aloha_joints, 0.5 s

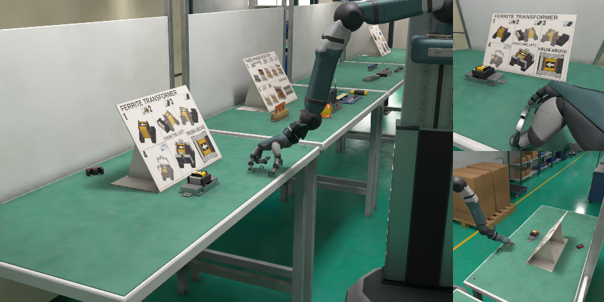R joints 67 89 78 -37 51, 339 -564 23, 57 -16 -80, -26 -96 0, 46, tips 15 6 124, 15 90 126, 6 44 74. Torso joints 871. Base. Camera 2117 -177 608, -92 -27 -28, -28 96 0
[1.168, 1.559, 1.359, -0.651, 0.888, 0.48, 0.015, 0.006, 0.124, 0.015, 0.090, 0.126, 0.006, 0.044, 0.074, 0.871, 0.000, 0.000, 0.000]

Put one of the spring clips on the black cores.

[1.167, 1.567, 1.349, -0.650, 0.889, 0.38, 0.015, 0.012, 0.124, 0.015, 0.083, 0.126, 0.006, 0.044, 0.075, 0.871, 0.000, 0.000, 0.000]
